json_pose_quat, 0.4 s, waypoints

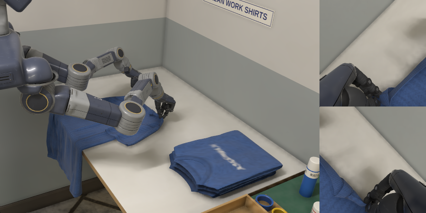R 664 -77 839, 0 0 -100, 98 22 0, 0, tips 15 41 125, 24 50 126, 6 51 125, -10 43 56, -22 42 51. L 675 158 839, 0 0 -100, -98 20 0, 0, tips 14 -39 125, 25 -48 125, 6 -50 126, -10 -43 56, -22 -42 51. Base. Camera -212 -1302 1692, 51 72 -47, 84 -54 7
{"right": {"position": [0.664, -0.077, 0.839], "rotation": [0.000, -0.626, -0.780, 0.001], "gripper": 0.000, "thumb": [0.015, 0.041, 0.125], "index": [0.024, 0.050, 0.126], "middle": [0.006, 0.051, 0.125], "ring": [-0.010, 0.043, 0.056], "little": [-0.022, 0.042, 0.051]}, "left": {"position": [0.675, 0.158, 0.839], "rotation": [0.000, -0.632, 0.775, -0.002], "gripper": 0.000, "thumb": [0.014, -0.039, 0.125], "index": [0.025, -0.048, 0.125], "middle": [0.006, -0.050, 0.126], "ring": [-0.010, -0.043, 0.056], "little": [-0.022, -0.042, 0.051]}, "base": [0.000, 0.000, 0.000]}

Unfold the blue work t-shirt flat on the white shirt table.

{"right": {"position": [0.663, -0.077, 0.839], "rotation": [-0.001, -0.626, -0.780, 0.000], "thumb": [0.020, 0.081, 0.102], "index": [0.018, 0.030, 0.115], "middle": [0.004, 0.032, 0.113], "ring": [-0.010, 0.044, 0.056], "little": [-0.021, 0.042, 0.052]}, "left": {"position": [0.674, 0.158, 0.839], "rotation": [0.001, -0.632, 0.775, -0.003], "thumb": [0.021, -0.079, 0.102], "index": [0.017, -0.029, 0.115], "middle": [0.003, -0.030, 0.113], "ring": [-0.011, -0.043, 0.056], "little": [-0.021, -0.042, 0.051]}, "base": [-0.001, 0.000, 0.000]}
